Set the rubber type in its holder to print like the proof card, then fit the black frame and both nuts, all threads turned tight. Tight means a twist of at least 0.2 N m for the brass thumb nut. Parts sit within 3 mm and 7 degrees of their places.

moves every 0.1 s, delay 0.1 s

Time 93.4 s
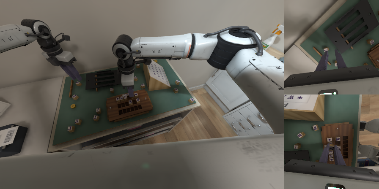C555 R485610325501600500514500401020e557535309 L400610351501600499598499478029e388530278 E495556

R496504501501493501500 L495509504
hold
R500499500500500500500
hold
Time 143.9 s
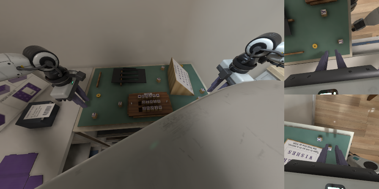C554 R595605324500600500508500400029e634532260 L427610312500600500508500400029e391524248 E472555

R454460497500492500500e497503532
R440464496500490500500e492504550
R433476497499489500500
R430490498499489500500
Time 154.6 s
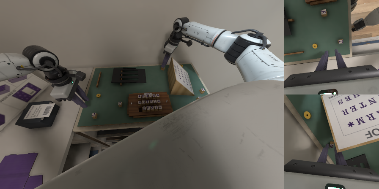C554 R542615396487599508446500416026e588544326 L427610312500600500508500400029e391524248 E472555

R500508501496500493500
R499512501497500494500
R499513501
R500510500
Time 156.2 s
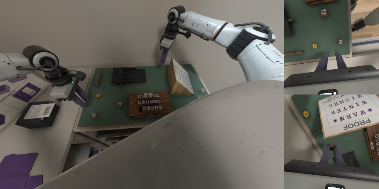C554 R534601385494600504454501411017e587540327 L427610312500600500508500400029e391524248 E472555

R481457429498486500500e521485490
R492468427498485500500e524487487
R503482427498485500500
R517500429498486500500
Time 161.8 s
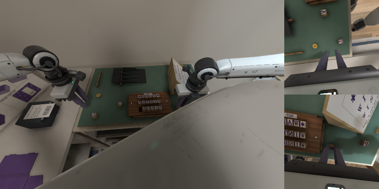C554 R555621313500600500600500508020e624533294 L427610312500600500508500400029e391524248 E472555

R496487499500503500500
R486479499500511500500
R474475498500521500500
R461482497500531499500
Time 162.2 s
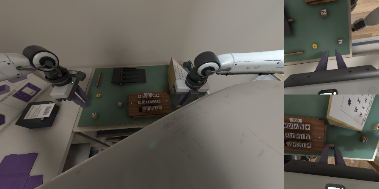C554 R550614313500600500600500496020e624533295 L427610312500600500508500400029e391524248 E472555

R451492495499539500500
R445498495500544500500
R443500495500547501500e442525543
R442500495500547501500e439521536
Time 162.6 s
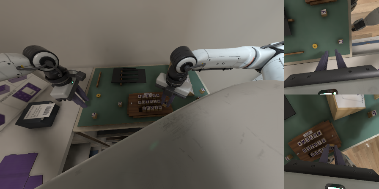C554 R529611311501600500580499440020e606544314 L427610312500600500508500400029e391524248 E472555

R442500495500547501500e437518529
R448501495500543501500
R455502496501536501500
R470503497501525501500
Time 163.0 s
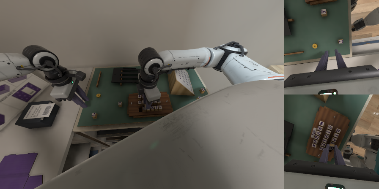C554 R505611309500600500526499403020e580552327 L427609312500600500508500400029e391524248 E472555

R485505498500513500500
R494504499500505501500
hold
hold
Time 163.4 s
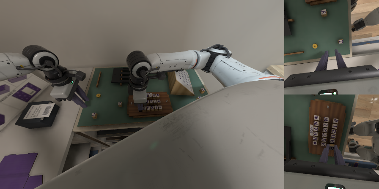C554 R498612308500600500508500400020e570555329 L427609312500600500508500400029e391524248 E472555

hold
hold
R500505500
R500510500
R500515500
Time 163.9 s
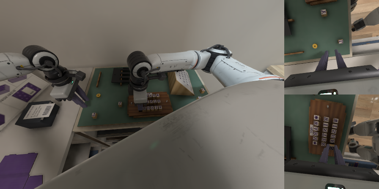C554 R499613308500600500508500400020e570556329 L427609312500600500508500400029e391524248 E472555

R500517500
R500513500
R500508500500500500510
R500504500500501500509
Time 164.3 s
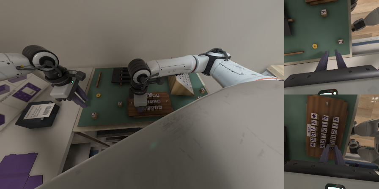C554 R499619308500600500508500400020e571558328 L427609312500600500508500400029e391524248 E472555

hold
R500500500500500500500
hold
hold
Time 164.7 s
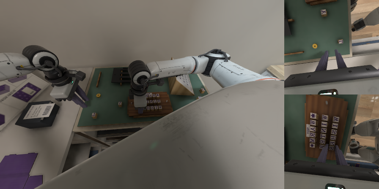C554 R499620308500600500507500400029e571559328 L427609312500600500508500400029e391524248 E472555

R500498500 L500500501500499500506
R499493501 L501500503500496500500
R498485505 L502500506500491500500
R494475517500500501500 L504500514500477500500
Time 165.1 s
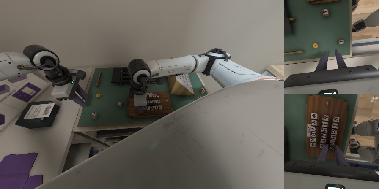C554 R498618309500600500507500400029e571558328 L427609313500600500512500401035e392524248 E472555

R488469533 L506500523500464500500
R482478549499501502500 L508500529500455500500
R478491560499501503488 L508501532500451500500
R476498565500500503500 L508505531501453500500
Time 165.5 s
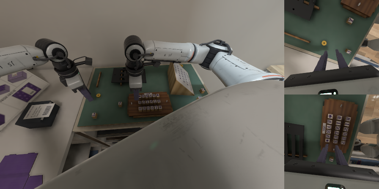C554 R492608325498600499506499400029e569552330 L430609323500600499564500423035e398525255 E472555

R476501566501500503500 L507509527501458500500
R477508561501501503500 L504513517501471500500
R480515554502501503500 L502514509501485500500
R487518536502500502500 L501509504
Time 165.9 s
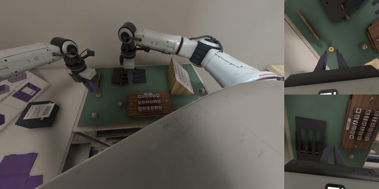C554 R482610352494600498505498400017e559550331 L432614333500600500594500467035e408529263 E472555

R493516519 L500503501500499500500
R498511508
hold
hold
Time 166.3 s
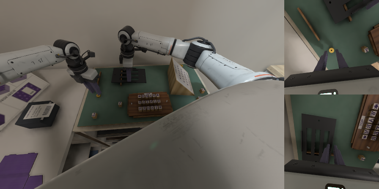C554 R480615360493600499506499400017e554552331 L432615333500600500595500469035e409530264 E472555

hold
hold
hold
hold
R501497497500500500490
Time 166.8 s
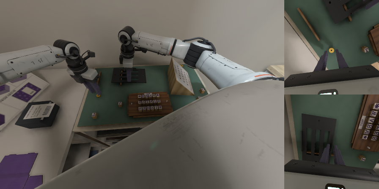C554 R480615360492600500506500400017e554552331 L432615333500600500595500469035e409530264 E472555

R503495491
R510496476500500499500
R518498459500500498500
R525500444500499497500
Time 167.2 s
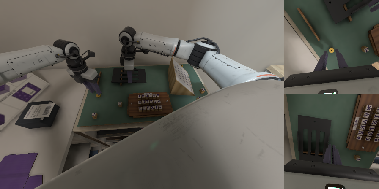C554 R483613353493600500506501400005e558552331 L432615333500600500595500469035e409530264 E472555

R528500436499499496500
R528500437499499496500
R525501444499499496500
R517501462499500497500
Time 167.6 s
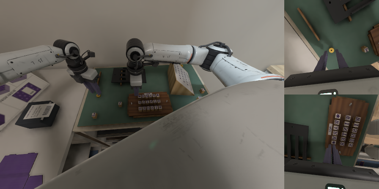C554 R494613326498600501507501400005e570554330 L432615333500600500595500469035e409530264 E472555

R509501479499500498500
R504502491
R501503498
R500505500
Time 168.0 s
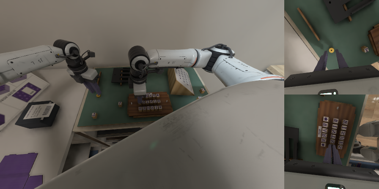C554 R498614318500600501507501400005e572555329 L432615333500600500595500469035e409530264 E472555

R499506500
R499506500
R500506500
R501504500
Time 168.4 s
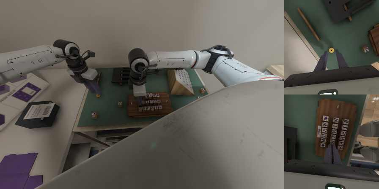C554 R498616318500600500507500400005e572556328 L432615333500600500595500469035e409530264 E472555

R500502500
hold
R500501500
R500497500
R500493500
R500491500
